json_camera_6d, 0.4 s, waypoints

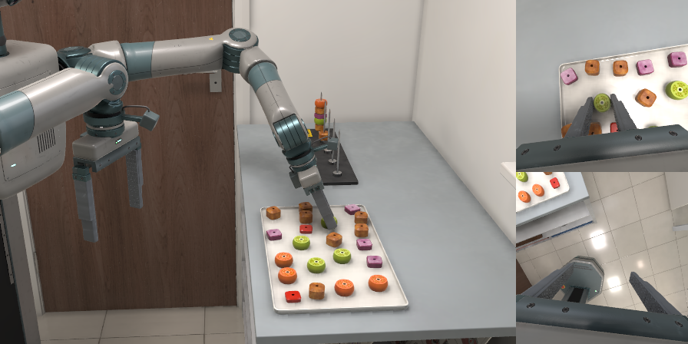R -260 81 1207, 0 91 41, -41 37 -83, 128. L 181 119 1688, 40 82 40, 6 41 -91, 39. Base. Camera 1644, 0 -91 -41
{"right": {"position": [-0.260, 0.081, 1.207], "rotation": [0.912, 0.170, -0.374, -0.411, 0.373, -0.832], "gripper": 0.128}, "left": {"position": [0.181, 0.119, 1.688], "rotation": [0.913, -0.390, -0.118, 0.058, 0.412, -0.909], "gripper": 0.039}, "base": [0.000, 0.000, 0.000]}

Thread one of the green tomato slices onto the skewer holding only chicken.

{"right": {"position": [-0.260, 0.081, 1.207], "rotation": [0.912, 0.170, -0.374, -0.411, 0.373, -0.832], "gripper": 0.128}, "left": {"position": [0.177, 0.057, 1.699], "rotation": [0.914, -0.389, -0.118, 0.058, 0.413, -0.909], "gripper": 0.037}, "base": [0.000, 0.000, 0.000]}
